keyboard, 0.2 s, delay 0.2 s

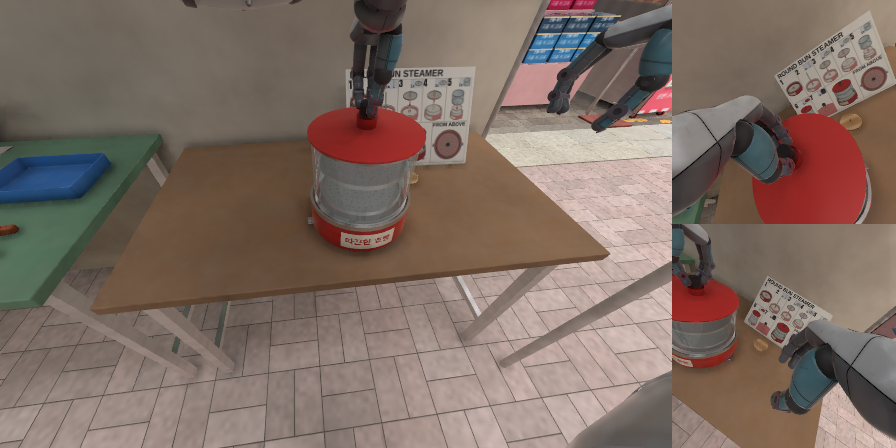R 422 171 430, -17 98 -5, -30 0 95, 54, tips 21 21 153, 34 95 155, 9 96 154. L 63 178 488, -3 100 0, 19 1 -98, 21, tips 22 -37 153, 34 -78 154, 9 -78 154. Base. Camera 488, 0 73 69, 100 0 0

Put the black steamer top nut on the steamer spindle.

L> f1 e18 x15
